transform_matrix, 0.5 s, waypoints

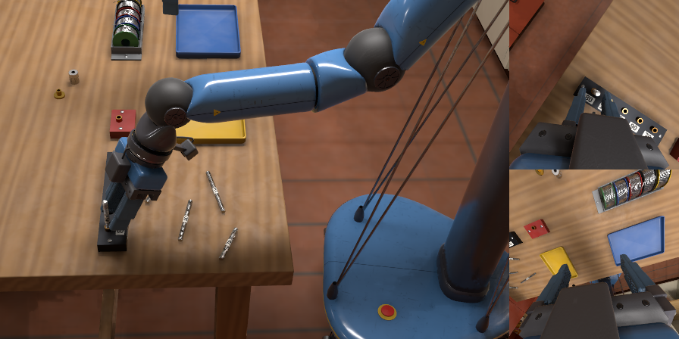R 630 4 191, 0 0 -100, 0 -100 0, 94. L 657 449 49, 39 24 -89, 53 -85 0, 32. Camera 420 1193 925, 2 -71 -71, -99 -8 6
right matrix: 1.000 0.000 0.000 0.630 0.000 -1.000 0.000 0.004 0.000 0.000 -1.000 0.191; gripper: 0.094
left matrix: 0.755 0.531 0.385 0.657 0.472 -0.847 0.242 0.449 0.455 -0.001 -0.890 0.049; gripper: 0.032

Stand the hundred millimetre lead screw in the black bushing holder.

left matrix: 0.535 0.798 0.277 0.622 0.840 -0.538 -0.072 0.423 0.091 0.271 -0.958 0.064
